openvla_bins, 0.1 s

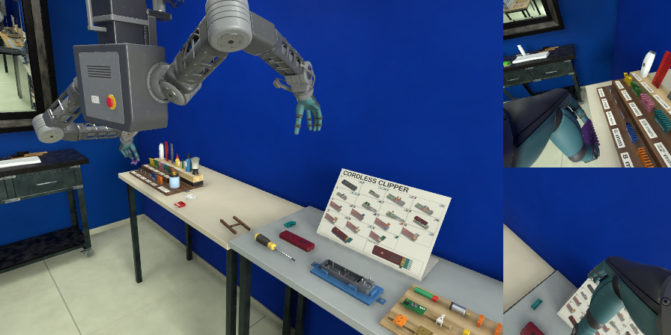R 194 -140 1126, -4 95 29, 61 -21 77, 96, tips 15 -12 123, 21 106 124, 4 106 125, -13 107 122. L -668 -52 1760, 30 82 48, 79 7 -61, 28, tips 14 -17 125, 15 -76 126, 6 -45 63, -10 -42 56. Base. Camera 1534, 3 -95 -30

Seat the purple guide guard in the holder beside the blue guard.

128 128 128 128 128 128 255 128 128 128 128 128 128 128 128 128 128 128 128 128 128 128 128 128 128 34 128 128 128 128 128 128 128 128 128 128 128 128 128 130 129
